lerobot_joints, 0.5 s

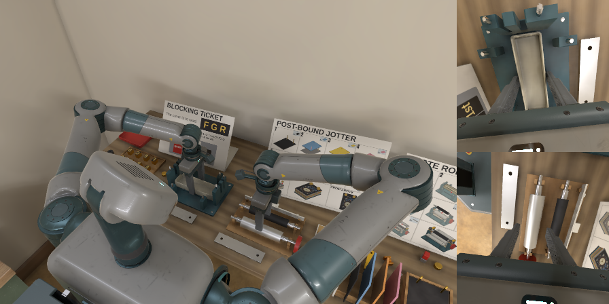R joints 109 31 -113 126 -84 70 1, 466 -114 104, -1 0 -100, 100 0 -1, 60. L joints 92 43 -105 114 -94 77 -18, 545 205 32, 0 -1 -100, -100 -1 0, 63. Torso joints 668. Base. Camera -123 -306 992, 64 35 -68, 46 -89 -2
{"right_j1.pos": 108.9, "right_j2.pos": 30.8, "right_j3.pos": -112.9, "right_j4.pos": 126.4, "right_j5.pos": -84.0, "right_j6.pos": 70.2, "right_j7.pos": 1.1, "right_grip.pos": 47, "left_j1.pos": 92.4, "left_j2.pos": 42.6, "left_j3.pos": -104.8, "left_j4.pos": 114.1, "left_j5.pos": -93.7, "left_j6.pos": 77.0, "left_j7.pos": -18.0, "left_grip.pos": 49, "t1.pos": 667.9, "forward.pos": 0.0, "left.pos": 0.0, "turn_left.pos": 0.0}

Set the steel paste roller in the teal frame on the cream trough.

{"right_j1.pos": 104.8, "right_j2.pos": 30.0, "right_j3.pos": -115.3, "right_j4.pos": 126.5, "right_j5.pos": -90.6, "right_j6.pos": 68.3, "right_j7.pos": 3.6, "right_grip.pos": 47, "left_j1.pos": 97.7, "left_j2.pos": 43.6, "left_j3.pos": -101.7, "left_j4.pos": 115.1, "left_j5.pos": -87.4, "left_j6.pos": 81.6, "left_j7.pos": -18.4, "left_grip.pos": 49, "t1.pos": 670.2, "forward.pos": 0.1, "left.pos": 0.0, "turn_left.pos": 0.0}
